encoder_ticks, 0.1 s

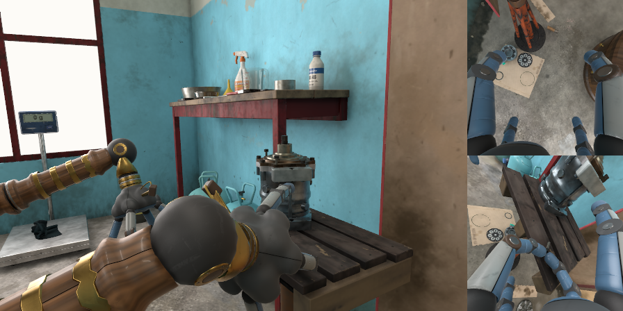R joints 36 -6 -29 116 39 -65 44, 685 -136 563, 72 50 -48, 57 -82 0, 3, tips 0 -10 163, 122 0 174, 0 12 164, -122 0 174. L joints -80 -17 82 112 40 -98 73, 539 245 451, 13 -38 -91, -48 -83 28, 195, tips 0 110 179, 110 0 179, 0 -110 179, -110 0 179. Torso joints 66. Camera 393 -535 820, 46 88 -15, 88 -47 -3
2463,1982,1720,3363,2494,1308,2553,3,0,-10,163,122,0,174,0,12,164,-122,0,174,1138,1852,2977,3325,2505,929,2874,195,0,110,179,110,0,179,0,-110,179,-110,0,179,66

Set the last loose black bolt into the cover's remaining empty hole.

2470,1968,1735,3401,2499,1274,2551,0,0,-7,161,128,0,171,0,6,160,-128,0,171,1138,1852,2977,3325,2505,929,2874,195,0,110,179,110,0,179,0,-110,179,-110,0,179,66
